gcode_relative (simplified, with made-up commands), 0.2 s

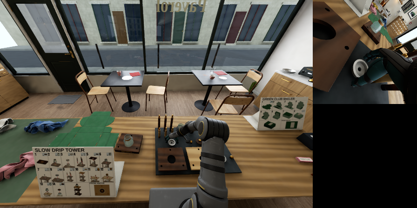R 490 29 836, 0 0 -100, 17 99 0, 72, tips 13 -3 105, 20 82 105, 5 81 105. Base. Head -1 38. Camera 26 158 1575, 79 -1 -61, -1 -100 0

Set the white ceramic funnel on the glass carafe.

G91 G1 X-0.5 Y0.0 Z-0.9 A0.0 B0.0 C0.0 S71.7
